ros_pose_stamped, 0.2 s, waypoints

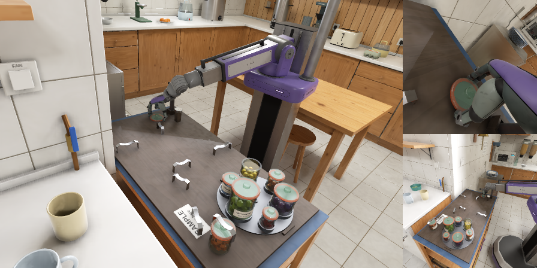R 588 -321 28, 0 0 -100, 24 -97 0, 68, tips 15 4 122, 24 87 123, 6 87 123, -8 30 73, -17 31 64. Base. Camera 1367 521 674, -69 -49 -54, -63 77 11
pose: {position: {x: 0.5878, y: -0.3210, z: 0.0276}, orientation: {x: -0.992, y: -0.123, z: 0.000, w: 0.001}}
gripper: {position: 0.0677}
thumb: {thumb_x: 0.0152, thumb_y: 0.0042, thumb_z: 0.1223}
index: {index_x: 0.0235, index_y: 0.0870, index_z: 0.1229}
middle: {middle_x: 0.0061, middle_y: 0.0868, middle_z: 0.1226}
ring: {ring_x: -0.0084, ring_y: 0.0302, ring_z: 0.0733}
little: {little_x: -0.0167, little_y: 0.0312, little_z: 0.0642}
base: {forward: 0.0000, left: 0.0000, turn_left: 0.000}

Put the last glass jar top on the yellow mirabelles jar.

pose: {position: {x: 0.5877, y: -0.3210, z: 0.0275}, orientation: {x: -0.992, y: -0.123, z: 0.000, w: 0.000}}
gripper: {position: 0.0524}
thumb: {thumb_x: 0.0155, thumb_y: 0.0185, thumb_z: 0.1220}
index: {index_x: 0.0227, index_y: 0.0798, index_z: 0.1231}
middle: {middle_x: 0.0061, middle_y: 0.0794, middle_z: 0.1217}
ring: {ring_x: -0.0084, ring_y: 0.0292, ring_z: 0.0693}
little: {little_x: -0.0157, little_y: 0.0302, little_z: 0.0602}
